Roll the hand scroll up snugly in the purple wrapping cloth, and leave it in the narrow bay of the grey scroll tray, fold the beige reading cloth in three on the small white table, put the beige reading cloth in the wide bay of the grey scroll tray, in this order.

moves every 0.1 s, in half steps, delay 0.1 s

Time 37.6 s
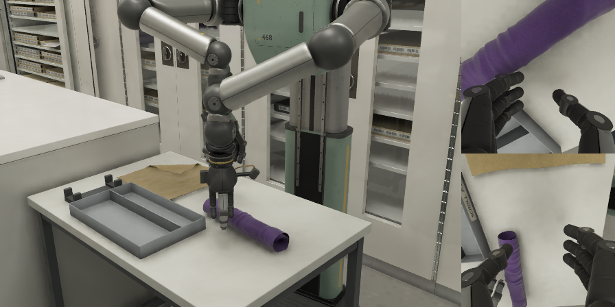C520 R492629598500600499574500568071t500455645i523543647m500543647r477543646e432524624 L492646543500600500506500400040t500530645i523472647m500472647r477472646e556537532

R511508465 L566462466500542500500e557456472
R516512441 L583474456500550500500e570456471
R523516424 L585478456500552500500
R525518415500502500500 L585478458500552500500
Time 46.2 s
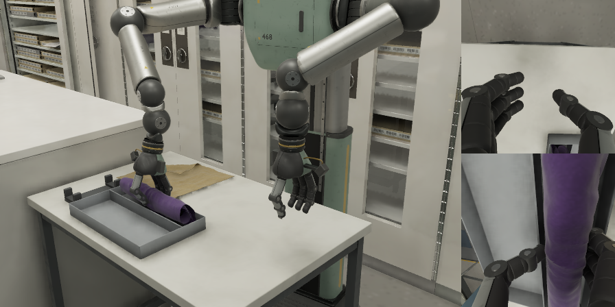C520 R436650573481596480568528568033t500503636i523554646m500554646r477554646e423533639 L533630520500600500425500433040t500530645i523472646m500472647r477472646e595517522

hold
hold
hold
hold
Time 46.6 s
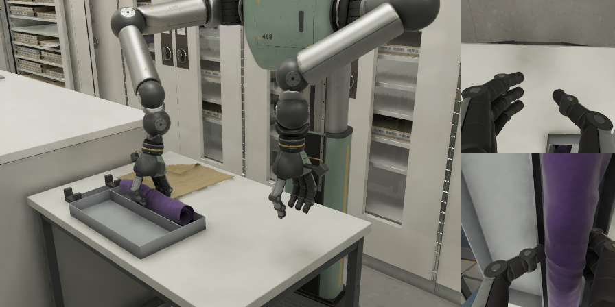C520 R436651573481596480568528568033t500503636i523554646m500554646r477554646e423534639 L533630520500600500425500433040t500530645i523472646m500472647r477472646e595517522

R502496502
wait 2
R502498500
hold
Rt500510496i500504501m500504501r500504501
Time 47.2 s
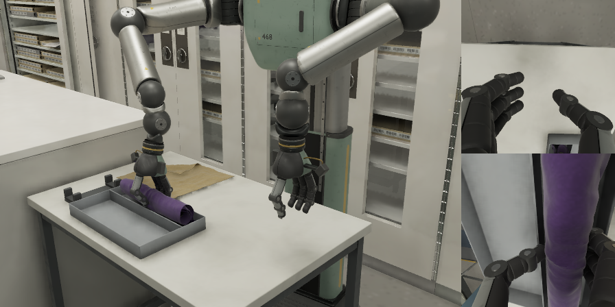C520 R436651572481596480568528568033t500503636i523554646m500554646r477554646e423534639 L533630520500600500425500433040t500530645i523472646m500472647r477472646e595517522

Rt500507499i500504500
Rt500506500i500504500m500504500r500504500
Rt500501502i500504500m500504500r500504500
Rt500494504
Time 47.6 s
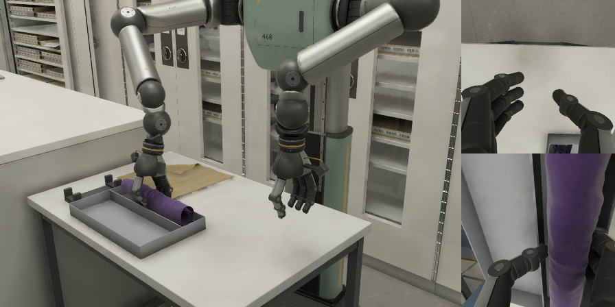C520 R436651572481596480568528568037t500506637i523560646m500560646r477560646e423534639 L533630520500600500425500433040t500530645i523472646m500472647r477472646e595517522

Rt500490505
Rt500493502
Rt500491503
Rt500488504m500501500r500501500
